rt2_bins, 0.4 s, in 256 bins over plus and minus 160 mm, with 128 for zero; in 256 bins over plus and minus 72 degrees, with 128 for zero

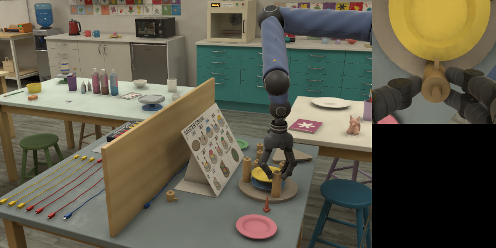R 510 16 116, -1 -3 -100, -86 -52 2, 24, tips 0 -25 176, 15 22 179, -15 21 178. Base. Camera 312 1338 786, 37 -86 -34, -92 -39 -2

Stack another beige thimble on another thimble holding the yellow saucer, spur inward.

0 128 128 129 128 128 128 211 128 119 130 128 136 130 128 134 129 128 128 128
